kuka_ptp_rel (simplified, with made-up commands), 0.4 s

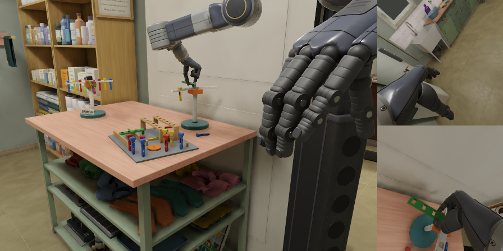R joints 46 76 86 61 -109 -67 71, 87 -738 1026, 0 -7 -100, -98 -21 1, 8, tips 15 30 124, 15 61 126, 7 45 63, -10 42 56, -22 41 51. L joints -59 -55 116 128 77 -93 -6, 284 405 1130, 0 0 -100, -100 0 0, 96, tips 15 12 123, 21 -106 124, 4 -106 125, -13 -107 122, -28 -104 102. Torso joints 700. Base. Camera 486 626 1215, -26 -92 -28, -96 27 0

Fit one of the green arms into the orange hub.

R: PTP_REL {A1 0.35, A2 -1.79, A3 0.25, A4 -1.08, A5 0.88, A6 0.85, A7 1.31}
R: GRIP(0.0)
R: SET_ring({ring_x -0.1, ring_y 1.2, ring_z -0.7})
